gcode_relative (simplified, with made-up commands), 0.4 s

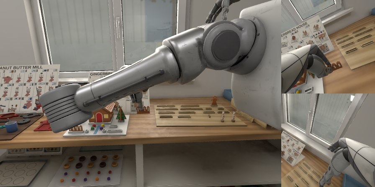R 538 -53 1395, 17 28 -94, 98 4 19, 104, tips 9 -10 133, 25 112 135, 7 113 135, -11 113 131. L 505 350 968, 2 -21 -98, -99 10 -4, 0, tips 17 -41 134, 19 -59 135, 7 -48 68, -12 -47 60. Base. Camera -309 477 1281, 95 -15 -27, -16 -99 -2

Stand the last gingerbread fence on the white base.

T2 G91 G1 X-21.2 Y92.5 Z-9.5 A-0.4 B0.4 C0.3 S0.0
